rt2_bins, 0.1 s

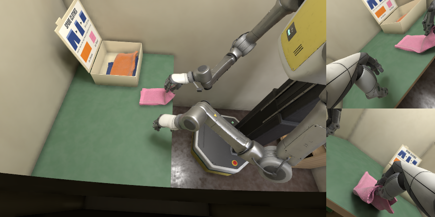R 568 -6 868, 44 8 -90, 88 15 45, 0, tips 16 38 135, 25 54 136, 8 54 137, -11 51 131. L 538 254 900, 0 0 -100, -98 17 0, 48, tips 13 -18 134, 25 -83 135, 6 -83 135, -11 -84 131. Base. Camera 523 581 1654, 6 -50 -87, -98 -17 3

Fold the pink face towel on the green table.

0 137 129 130 126 137 128 255 128 128 128 128 128 128 128 128 128 128 128 128 128 128 128 128 128 128 135 128 128 128 128 128 128 128 128 128 128 128 128 128 128 128
